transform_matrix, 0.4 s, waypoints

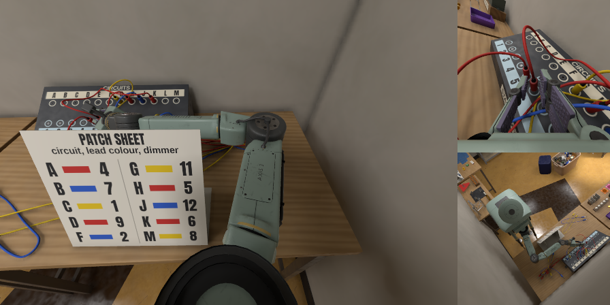R 767 438 938, 59 76 -29, 78 -44 45, 22. Base. Head -2 47. Camera 236 -3 1311, 68 -2 -73, -3 -100 0
matrix: -0.212 0.782 0.586 0.767 0.486 -0.436 0.758 0.438 0.848 0.445 -0.288 0.938; gripper: 0.022
base: 0.000 0.000 0.000
head: -0.034 0.820

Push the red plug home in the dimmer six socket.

matrix: -0.211 0.785 0.583 0.757 0.479 -0.437 0.761 0.446 0.852 0.440 -0.284 0.964
base: -0.001 0.000 0.000
